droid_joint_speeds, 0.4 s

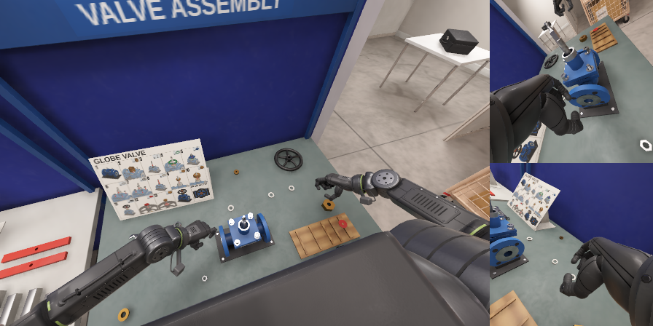R joints -45 59 18 101 115 -40 -48, 332 -389 202, -1 40 -92, 93 34 14, 12, tips 14 22 90, 14 57 92, 5 37 62, -8 34 56, -18 33 50. L joints 20 45 -67 116 42 -43 -3, 316 52 145, -7 -6 -100, -41 91 -3, 14, tips 14 -21 91, 14 -58 92, 5 -37 62, -8 -34 56, -18 -33 50. Torso joints 941. Base. Head -18 53. Camera 122 -24 803, 57 -19 -80, -31 -95 0

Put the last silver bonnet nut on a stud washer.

[0.00, 0.00, 0.00, 0.00, 0.00, 0.00, 0.00, 0.85, 0.000, 0.000, 0.000, 0.000, 0.000, 0.000, 0.000, 0.000, 0.000, 0.000, 0.000, 0.000, 0.000, 0.000, 0.000, -0.96, 0.03, 0.45, -0.16, -0.89, 0.47, 0.79, 0.84, 0.000, 0.000, 0.000, 0.000, 0.000, 0.000, 0.000, 0.000, 0.000, 0.000, 0.000, 0.000, 0.000, 0.000, 0.000, 0.000, 0.000, 0.000, 0.000, 0.00, 0.00]
